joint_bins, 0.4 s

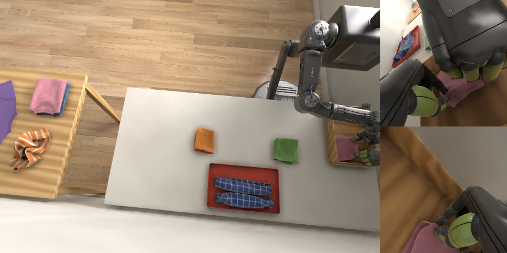R joints 75 5 -84 89 67 -66 -13, 438 132 56, 24 -17 -96, -1 98 -18, 0, tips 15 35 124, 17 51 125, 6 45 63, -10 43 56, -22 42 51. L joints 61 38 -58 75 107 -72 -65, 523 136 55, 0 -19 -98, -1 98 -19, 0, tips 14 -44 124, 16 -60 126, 7 -45 63, -10 -43 56, -22 -42 51. Torso joints 371. Base. Camera 788 -710 1125, -29 -3 -96, -11 99 0

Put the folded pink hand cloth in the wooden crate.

125 129 128 128 127 133 128 0 128 128 128 128 128 128 128 128 128 128 128 128 128 128 128 128 129 127 129 125 128 128 0 128 128 128 128 128 128 128 128 128 128 128 128 128 128 128 128 128 128 128
